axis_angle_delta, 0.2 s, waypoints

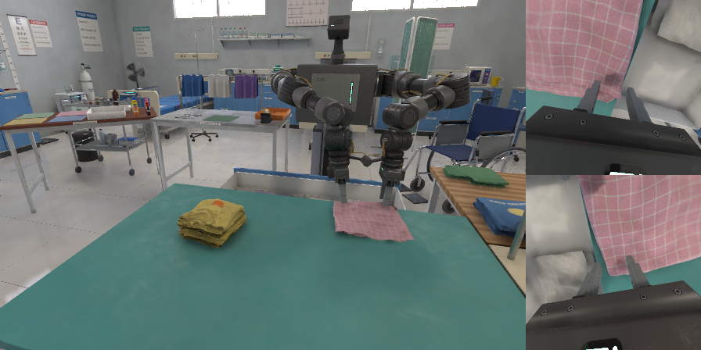R 599 83 819, 4 18 -98, 100 8 6, 44. L 583 222 821, 4 -3 -100, -100 -7 -4, 46. Base. Camera 1576 63 1277, -89 -25 -37, -27 96 0

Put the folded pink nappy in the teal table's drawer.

right position: -0.1 0.0 -0.8; rotation: 0.98 0.16 0.13 0.4
left position: -0.1 -0.1 -0.9; rotation: -0.28 0.04 -0.96 0.1; gripper: 4.3
base: 0.0 0.0 0.0
